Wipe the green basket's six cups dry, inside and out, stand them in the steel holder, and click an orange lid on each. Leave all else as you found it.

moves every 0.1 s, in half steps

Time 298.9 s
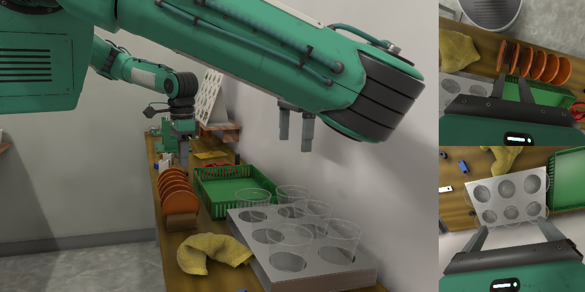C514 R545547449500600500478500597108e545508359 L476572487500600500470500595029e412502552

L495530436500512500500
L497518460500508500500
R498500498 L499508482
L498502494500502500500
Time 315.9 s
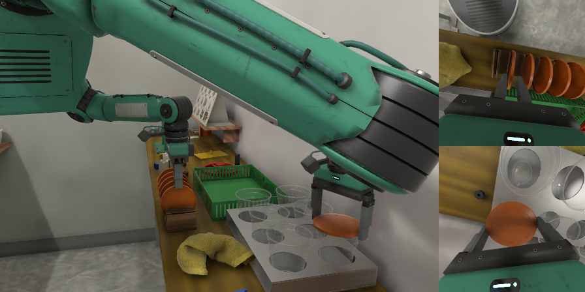C514 R565587422500600500439500579101e540515334 L473588490500600500477500597020e392534536

R498520498 L500524494
R498518498 L500512494500500500497
R496522498
R498526498 L502502500500500500497
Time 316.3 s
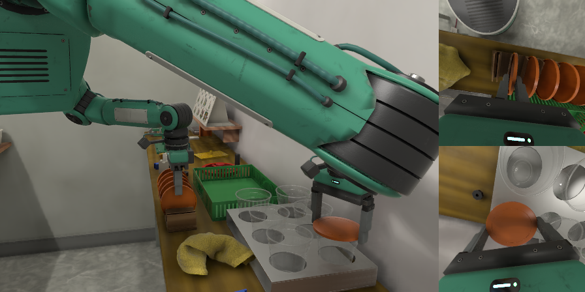C514 R565588422500600501439500579101e540516335 L473591488500600500477500597014e392535534

hold
R496524496 L502500500500500500497
R496512496
R496498496 L500498500500500500497
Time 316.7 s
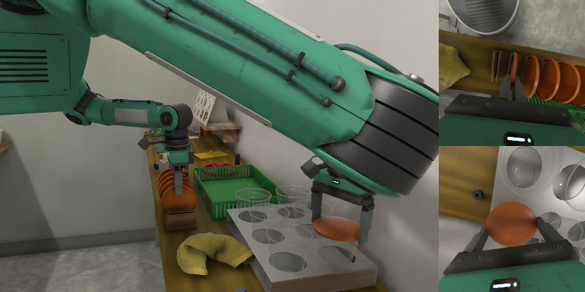C514 R565588422500600501438500579101e540516335 L473592489500600500477500597006e392536534

R496484498
R498474498 L498496498
R498478498 L496482498502500500507
L496466498
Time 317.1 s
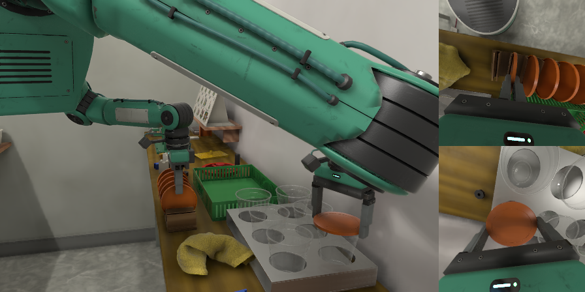C514 R565585422500600500438500579101e540515334 L473591489500600500476500597005e392535535

L498442498
L500426500
L500434500
L498456498
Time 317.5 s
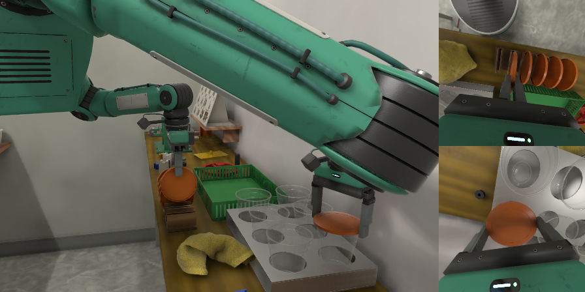C514 R564585422500600500438500579101e540515334 L473577489500600500477500597006e395532537

L498478498
hold
hold
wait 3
L498500498
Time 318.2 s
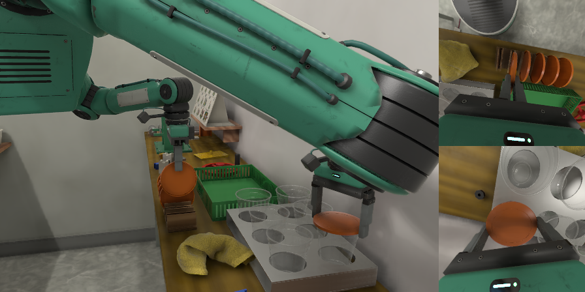C514 R564585422500600500438500579101e540515334 L473574489500600500477500597006e396532537

hold
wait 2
R498508498 L502498494502504494500
R498518498 L507496489503508488500
R498516500 L515492483509514481500
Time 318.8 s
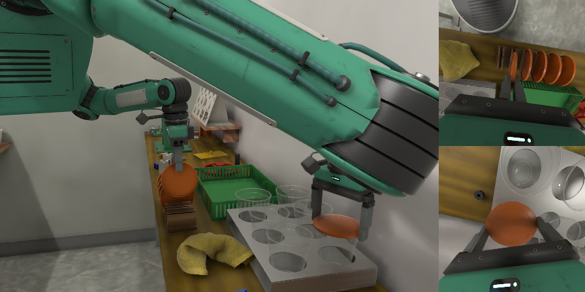C514 R564587422500600500438500579101e540516334 L474574488504600501479499598006e395532537

R498508500500500500510 L520490476512518475500
L524490472512522473500
L524488472512522471500
L522488474512522471500
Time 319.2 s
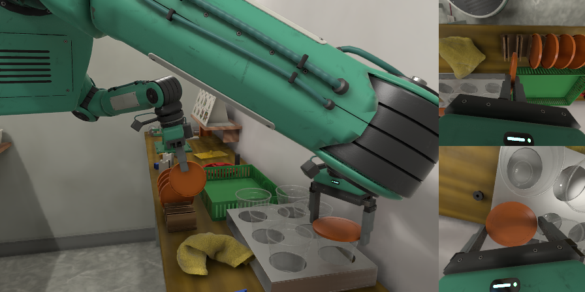C514 R564588422500600500438500579110e539516335 L479572483521597508493494600006e396533536

R498496500 L522488474512520471500
R498480500 L522488472512520471500e500500498
R500460500 L522488470512522471500
R498432498 L522486470512522471500
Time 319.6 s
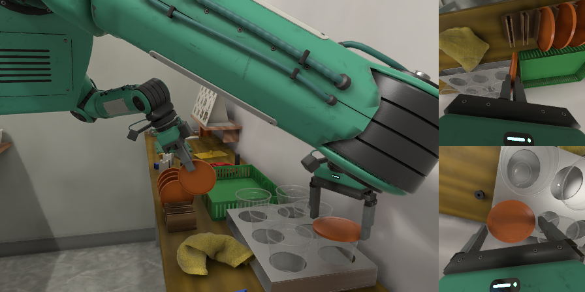C514 R565584422500600500438500579110e540515334 L485570476546588511508483598006e395534536

R492408499500502500500e515464491 L522486470512522473500
R474402504500506500500e516464493 L522486470514520473500
R451412510500514500500e512476499 L522488470516520473500
R427432513500520500500 L522488470518520473500
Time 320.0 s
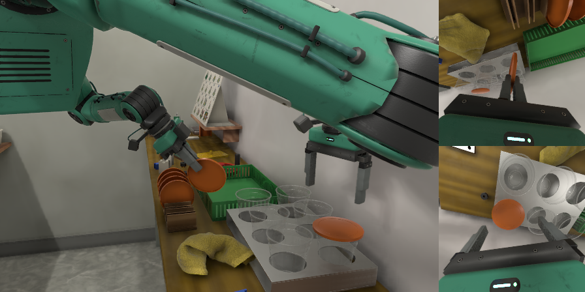C514 R561567423500600500441500581110e543508332 L489567471563577511518472594006e395536534

R411448516500524502500 L522488470520518474500
R401458517500528502500 L520488470522518476500
R401462517500528502500 L520488470524516478500
R401462521500528502500 L520490470529514480500
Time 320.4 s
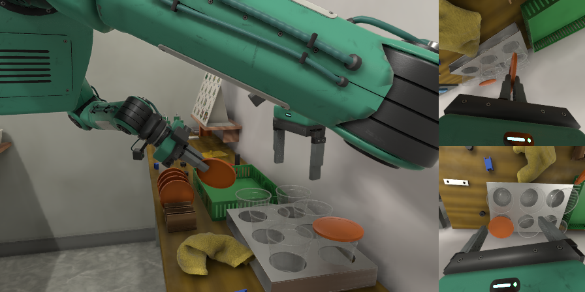C514 R539554427500600501461500592110e543510335 L495565463579560513524451584006e397539531

R404464527500526502500 L520494470531512482500e527514482
R415472546500522500500e509496570 L518494473531510482500e531512480
R432480563498516500500e514482583 L518494475533508484500
R458486559e507488574 L516494475533508486500
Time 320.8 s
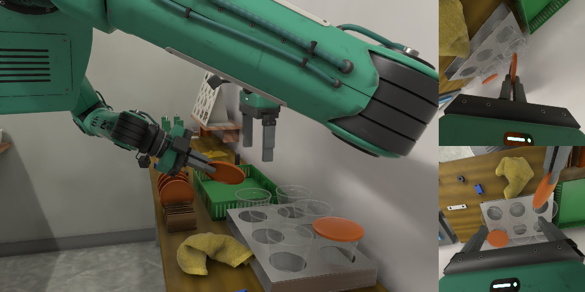C514 R522549435501600500475500597110e544510350 L499564458587546518522432569006e403543526

R479494542500502502500e499498548 L516494475533506486500
R491498521 L516494473533506486500
L518494471533506488500
L516494471535506487500
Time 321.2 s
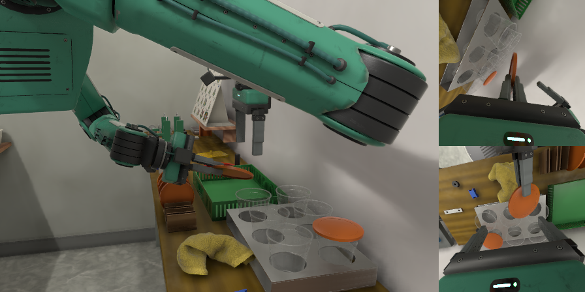C514 R518548443500600500478500597110e544509356 L504563452593530523516412545006e410546520

L516494471535506485500
L516494473533506486500
L516494473533506486500e535502483
L516494473533506486500e537500485
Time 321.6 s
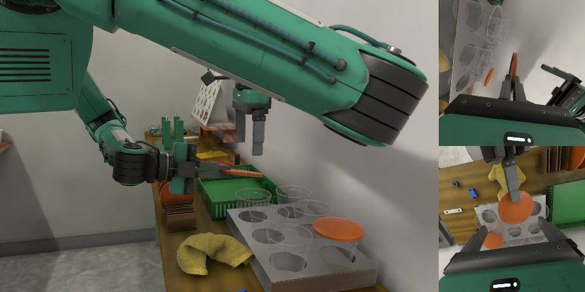C514 R518548443500600500477500597110e544509356 L508562446596513525508402520006e416548515

L514494473531506488500e533500486
L511494479525504490500
L505496486516502493500
L502498494508502497500
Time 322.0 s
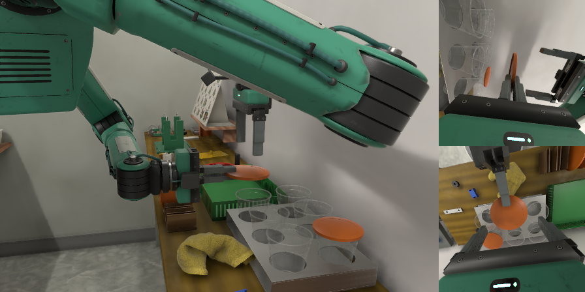C514 R518548443500600500477500597110e544509356 L511561442597501523501400502006e422548513

hold
hold
hold
R498510496
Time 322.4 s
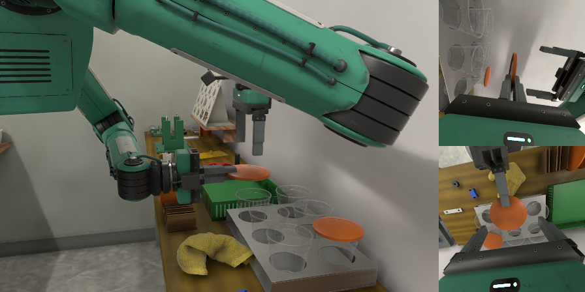C514 R518548443500600500477500597110e544509356 L511561441597500522500400500006e422548513

R497522492
R497540490
R497554488 L498498498
R497552490
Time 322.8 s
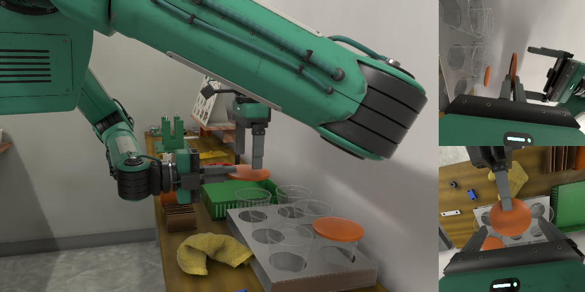C514 R518555441500600500477500597110e543513353 L511561441597500522500400500006e422548513

R498542494
R498526498
R496514498
hold
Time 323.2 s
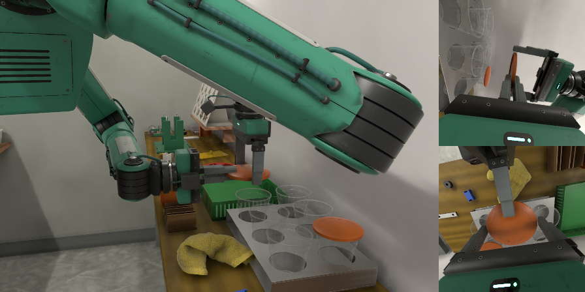C514 R518563440500600500477500597110e541516352 L511561441597500522500400500006e422548513

R498500500
R498498500500500498460
R498498500500500498460
R498498500500500500460
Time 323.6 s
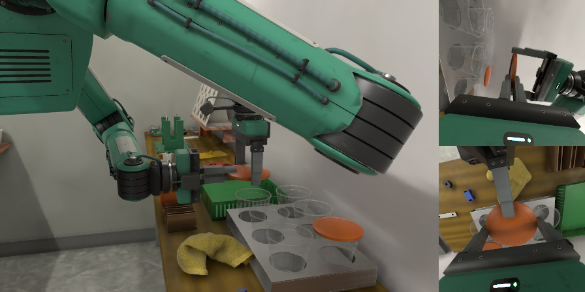C514 R518563440500600500477500597102e541516352 L511561441597500522500400500006e422548513

R498498500500500500490
R498498498500500500490
R498498498500500500490
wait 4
L498498500500500500520
hold
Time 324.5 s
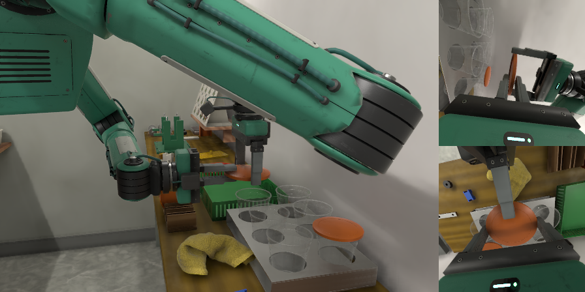C514 R518563440500600500478500597102e541516352 L511561441598500522500400500014e422548513

hold
hold
L488500497
L471500494
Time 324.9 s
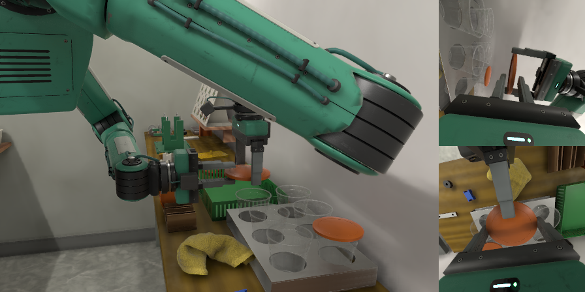C514 R518563440500600500477500597102e541516352 L510561441598500522501400500026e421548513

L454500497494498502500
L438500508484494507500e463506509
R502500496500498500500 L443502520477492512500e459500515
R509504485500494500500 L464504535473490514500e461496521
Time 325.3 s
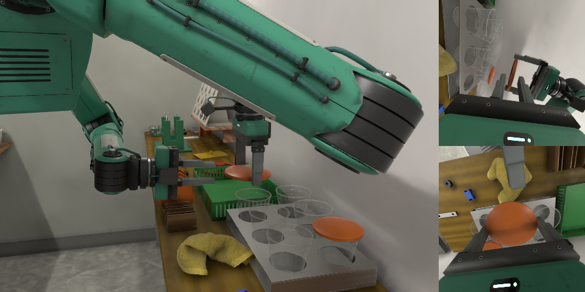C514 R518563439500600500476500597102e541516351 L498561444596510526507401513026e413549515

R522510470500486500500 L479506540469490516500e466492525
R537518453500476500500 L483506541469490516500e470490526
R544522441500470500500 L483506539469490516500e470488526
R548522436502470498500 L483506539469490516500e470486526
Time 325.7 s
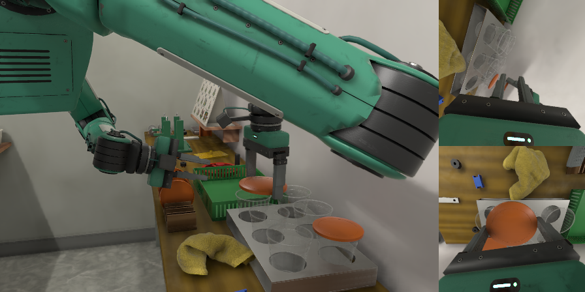C514 R527568429500600500458500591102e542514340 L495563453591529528518409537026e406547520

R548522436500470498500 L481506539469490516500e470482526
R548524436500470498500 L481506539469488516500
R540520449500474500500 L481506541469488518500
R525512464500482500500 L481506539471488518500
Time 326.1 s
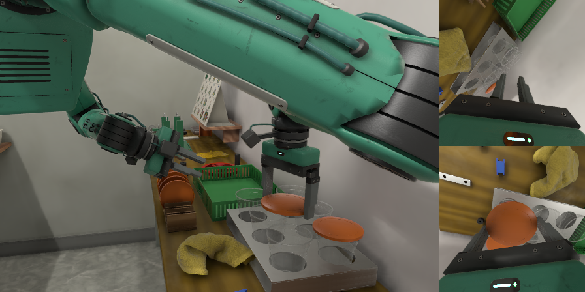C514 R536573417500600501440499580102e541509326 L491565462584548527525423559026e399543526

R513506481 L481508537471486518500
L481508537471484518500
R498498498498498500500 L481508537473482518500e485480521
L481510537475480520500e489480519
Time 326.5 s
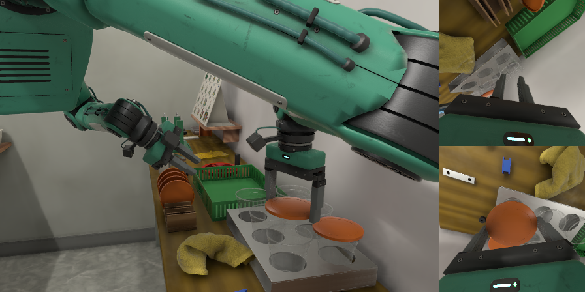C514 R538573415500600500438500579102e540509323 L487567470572564525525442577026e394539531

R498498500500500500500 L481510536478480522500e491484517
L480510534480480522500e491486515
L480510534480478522500e495488510
L480510532481476521500e497492508
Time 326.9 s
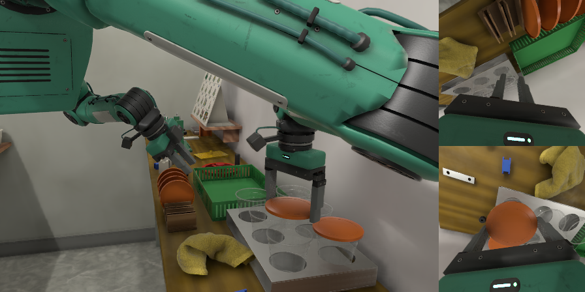C514 R538573415500600500438500579102e540508323 L483569478556579524520459589026e391536534

L480512532481476521500e499492508
L482512531481476521500
L482510529481478521500
L480510530482478523500
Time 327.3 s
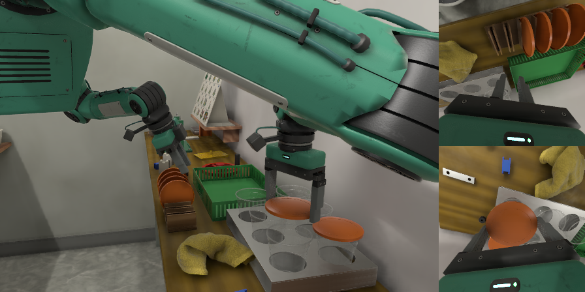C514 R538573415500600500438500579102e540509323 L479572485538591520509475597026e390534536

L480510530484476523500
L480510530483476521500
L480510528481476521500
L480510528481476521500
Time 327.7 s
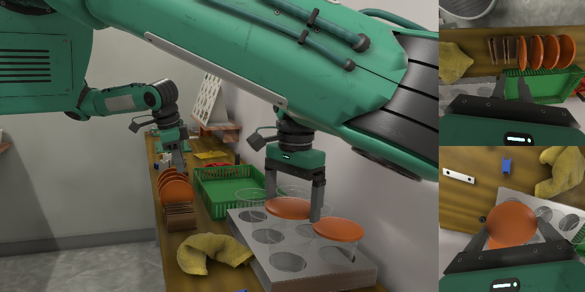C514 R538573415500600500438500579102e540509323 L475575491518598512493489599026e389532537

L482508525483478521500
L482508525484478523500
L484506523485480519500
L487504517489486513500
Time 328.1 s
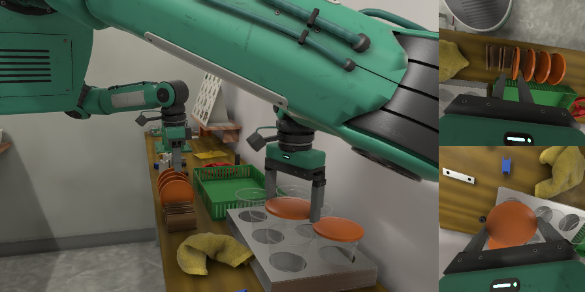C514 R538573415500600500438500579102e540509323 L471576497502600502479499598026e388531538

L491502509494492506500
hold
L498498498500500502500
hold
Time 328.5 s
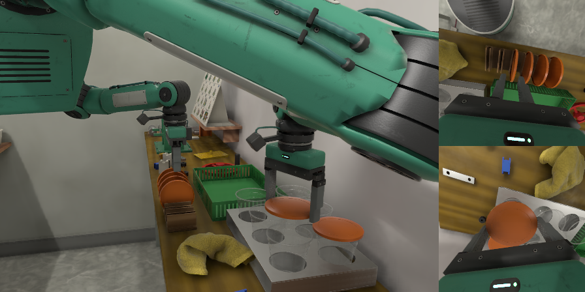C514 R537573415500600500438500579102e540509323 L471576497500600500477500597026e388531538

L500500500500500500500
R498508500 L498506502
R498524500 L496516504
R498544500e497512508 L494530506500500500497
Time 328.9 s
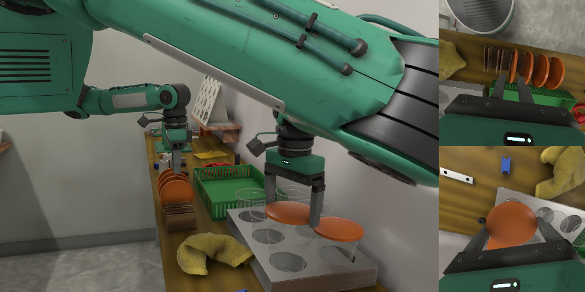C514 R537577415500600500438500579102e540510324 L471579498500600500476500597026e387531538

R498562502 L494544506
R498558502 L496550504
R498538500 L498544500
R500522498 L500532496500500498497
